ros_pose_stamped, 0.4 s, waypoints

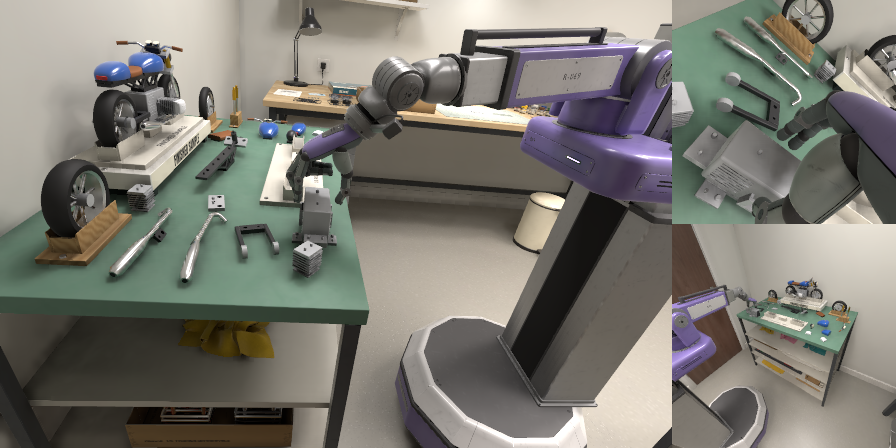R 673 187 939, 0 0 -100, 100 -2 0, 60, tips 15 10 122, 24 85 123, 6 85 123, -8 31 78, -18 32 71. Base. Camera 710 767 1201, -11 -87 -48, -99 7 11
pose: {position: {x: 0.6731, y: 0.1873, z: 0.9388}, orientation: {x: 0.714, y: 0.700, z: -0.001, w: 0.000}}
gripper: {position: 0.0601}
thumb: {thumb_x: 0.0152, thumb_y: 0.0102, thumb_z: 0.1221}
index: {index_x: 0.0235, index_y: 0.0855, index_z: 0.1227}
middle: {middle_x: 0.0061, middle_y: 0.0852, middle_z: 0.1231}
ring: {ring_x: -0.0084, ring_y: 0.0313, ring_z: 0.0781}
little: {little_x: -0.0183, little_y: 0.0319, little_z: 0.0706}
base: {forward: 0.0000, left: 0.0000, turn_left: 0.000}

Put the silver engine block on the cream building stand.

pose: {position: {x: 0.6737, y: 0.1864, z: 0.9289}, orientation: {x: 0.714, y: 0.700, z: 0.000, w: 0.000}}
gripper: {position: 0.0479}
thumb: {thumb_x: 0.0152, thumb_y: 0.0152, thumb_z: 0.1221}
index: {index_x: 0.0235, index_y: 0.0763, index_z: 0.1228}
middle: {middle_x: 0.0061, middle_y: 0.0785, middle_z: 0.1231}
ring: {ring_x: -0.0090, ring_y: 0.0313, ring_z: 0.0782}
little: {little_x: -0.0177, little_y: 0.0322, little_z: 0.0708}
base: {forward: 0.0000, left: -0.0001, turn_left: 0.000}
